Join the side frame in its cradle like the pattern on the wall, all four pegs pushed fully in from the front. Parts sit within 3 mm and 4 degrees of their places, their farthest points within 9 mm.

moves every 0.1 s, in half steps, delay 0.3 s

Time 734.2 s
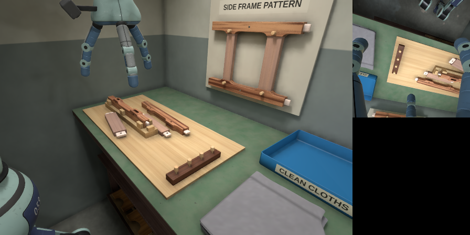C526 R473523359499600500454500589142t500418647i571541647m429541647e387450354

hold
B500498503
B502493510
B504486519
B506480528
B507475535
B509470542
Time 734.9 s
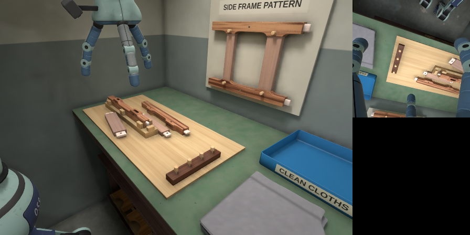C526 R473523359500600499453500588142t500418647i571541647m429541647e388450353

B510468545
B510467547
B509467546
B509468545
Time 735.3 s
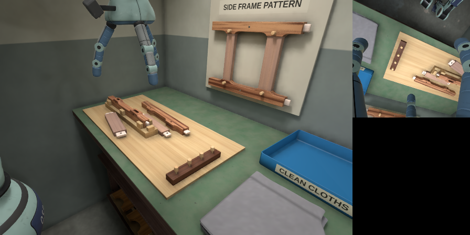C526 R481523360500600499443500582142t500418647i571541647m429541647e395450345

B508473539
B507477533
B505482525
B503488517
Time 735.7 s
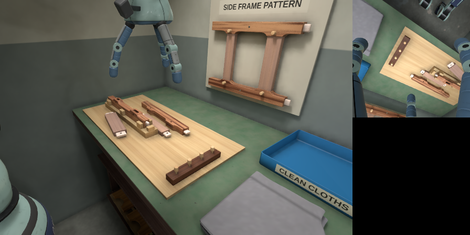C526 R489523362500600499432500573142t500418647i571541647m429541647e407450336

hold
hold
hold
hold
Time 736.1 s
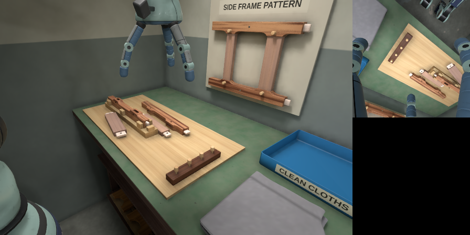C526 R494523364499600499427500569142t500418647i571541647m429541647e414450331

hold
hold
hold
R499510523499492501500t500504500i496498500m504498500
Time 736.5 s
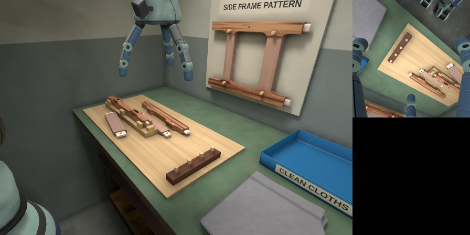C526 R493523364500600499427500569142t500418647i571541647m429541647e414450331

R500522544497482503500t500512500i490494500m510494500
R501532565496476504500i490494500m510494500
R499538581497472506500t500506500i499499500m501499500
R496546595496466504500t500504501i492496502m507496502
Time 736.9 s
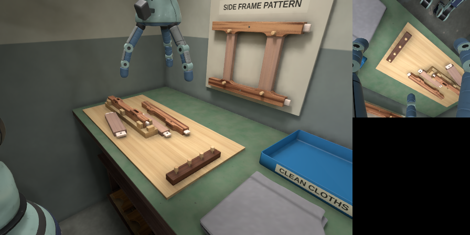C526 R493525367499600498424500566142t500421647i568539647m432539647e415450331

R494552602496462504500t500499500i498499500m502499500
R491554607496460504500t500500499i498499499m502499499
R490554609494460503500t500500499i502501499m499501499
R487554606496460501500t500512501i487492501m513493501
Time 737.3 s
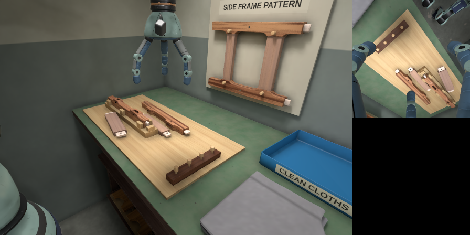C526 R493532383496600495413500550126t500430647i562536648m438536648e425452338

R483556604497462500500t500502500i500500499m500500499
R482558606497462500500t500507501i491495501m509495501
R482556606497462500500t500495499i506504499m494503499
R480558604499460499500
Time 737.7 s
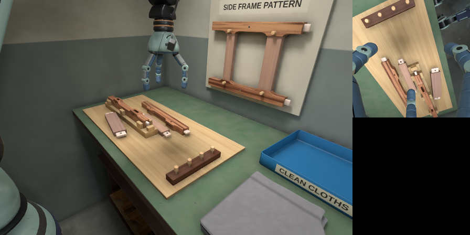C526 R491546409497599488401499517110t500436647i554531648m446531648e437458352

R477558604499460496500
R476558600499462496500m497502499
R472560601499460496500
R472560598500462494500
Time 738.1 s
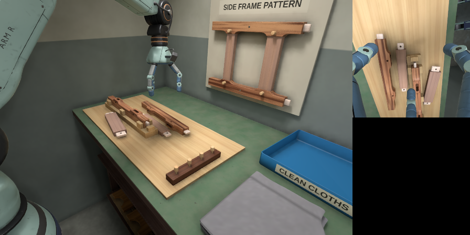C526 R487558432501599484401499488117t500433647i557533647m443533647e442469369

R471560597502462496500
R469562598503460494500
R468564597503458492500
R466560590503460492500
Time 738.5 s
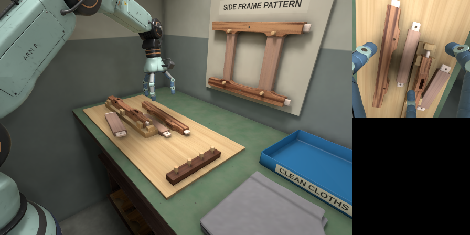C526 R481572454509598484409502459120t500432647i558534647m441534647e442483386

R465558583504462493500
R470552570507466493500
R477544555507472493500
R486540532506482497500
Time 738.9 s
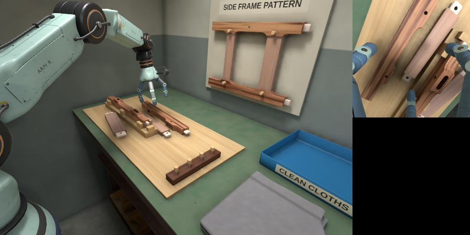C526 R474585475518598489426506433120t500432647i558534647m441534647e438500400

R494536514
R500520503
hold
hold
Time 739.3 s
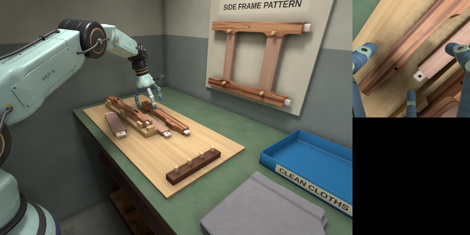C526 R470595485523597496439511422120t500432647i558534647m441534647e435511406

hold
R503504497
R504508493499500499500
R504514493
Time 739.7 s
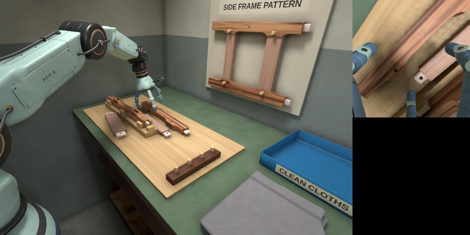C526 R470597485523597496439511422120t500432647i558534647m441534647e435512407

R501520499
R500524500
R500522500
R500516500
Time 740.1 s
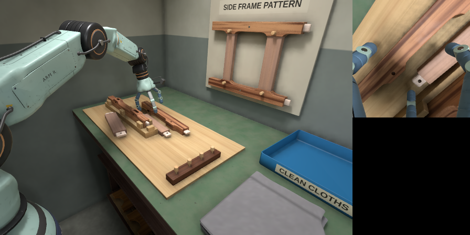C526 R471598484523597496439511422120t500432647i558534647m441534647e435511407

R500510500
R504504496
R507502490
R510500485
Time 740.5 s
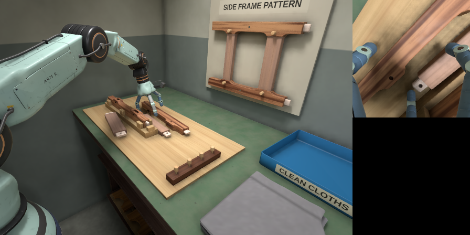C526 R471603484523597496439511422120t500432647i558534647m441534647e435514407

R513500482
R516500479
R518500478
R519500476m501500500
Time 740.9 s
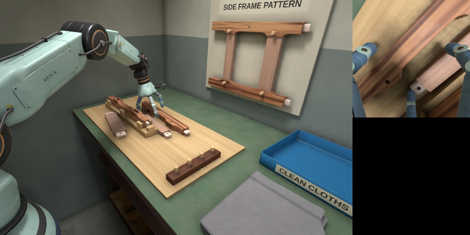C526 R472603482523597496439511422120t500432647i558534647m441534646e436512406

R518500475
R518500475
R519498476
R519500476
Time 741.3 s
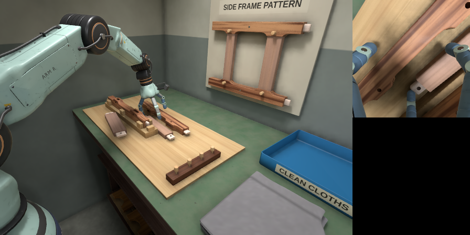C526 R475603478523597496439511422120t500432646i558534647m440534646e438507404

R518500475
R519500476
R519500476
R519500476
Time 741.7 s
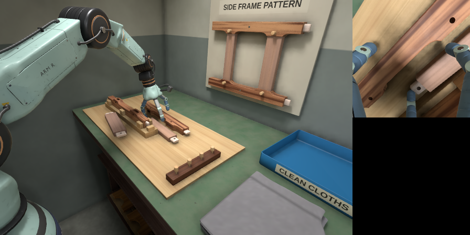C526 R480603471523597496439511422120t500432646i558534647m441534646e440503401

R518500475m501500501
R518500475
R518500478
R519500476m502500500
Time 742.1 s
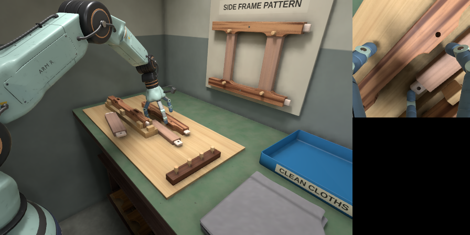C526 R484603466523597496439511422120t500432646i558534647m441534646e443500398

R519500476
R518500475
R518500475
R519500476
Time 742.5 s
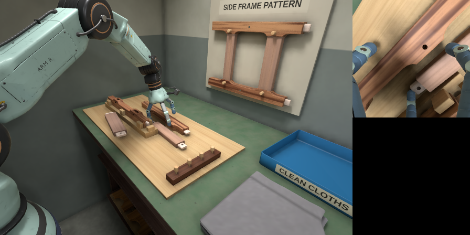C526 R488603461523597496439511422120t500432646i558534647m441534647e445497396

R519500476
R516500479
R513500479
R512500483
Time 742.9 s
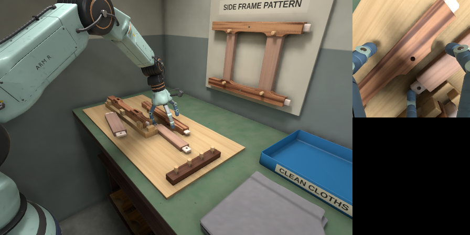C526 R492603455523597496439511422120t500432646i558534647m442534647e447494393

R510500488
R504496496
R499490501m500500499
R497482503m499500500
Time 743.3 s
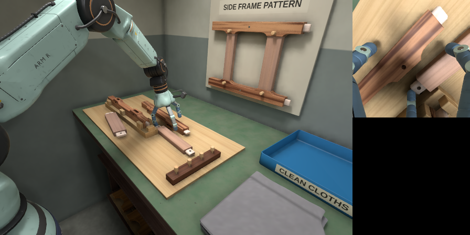C526 R494603451523597496439511422120t500432646i558534647m442534647e448492391

R499474501m499500500
R500470500
R500474500
R500484500
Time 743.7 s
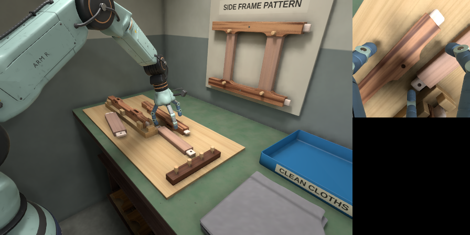C526 R495601451523597496439511422120t500432646i558534647m442534646e448491390

hold
hold
hold
R506496494501502501500t500512500i491494500m510494500
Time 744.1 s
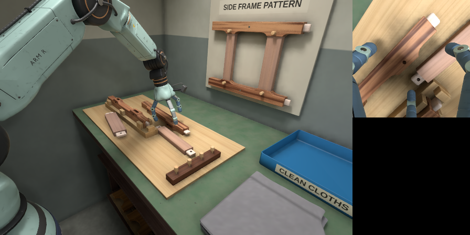C526 R495596451523597496439511422120t500432646i558534647m441534647e447488388

R515490486501506504500
R519486476503510506500t500511500i491495500m510494500
R521488469503514509500t500505500i491495500m510494500
R517496459503516509500t500503500i490495500m510494500
R514504451501516510500t500504500i490494500m510494500
